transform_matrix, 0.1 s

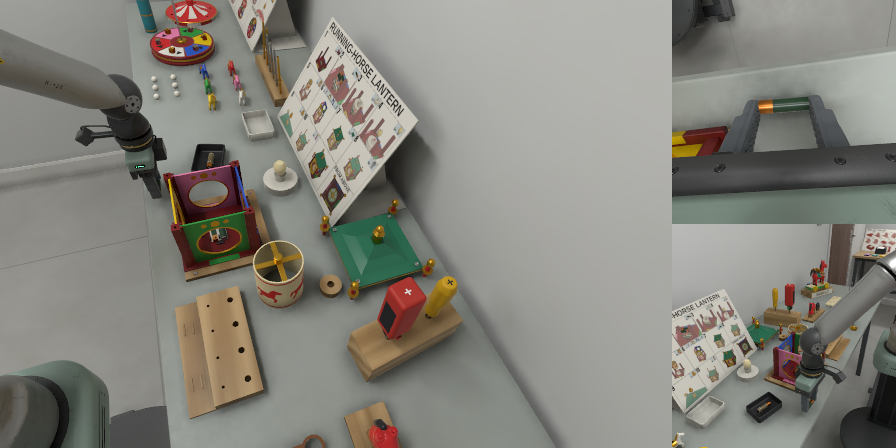R 493 -231 35, 0 0 -100, 100 -5 0, 47. Base. Camera -187 -355 684, 55 -27 -79, -35 -93 8
matrix: 0.049 0.999 0.002 0.493 0.999 -0.049 -0.002 -0.231 -0.002 0.002 -1.000 0.035; gripper: 0.047
base: 0.000 0.000 0.000

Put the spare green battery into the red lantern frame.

matrix: 0.048 0.999 0.002 0.492 0.999 -0.048 -0.002 -0.231 -0.002 0.002 -1.000 0.075; gripper: 0.038
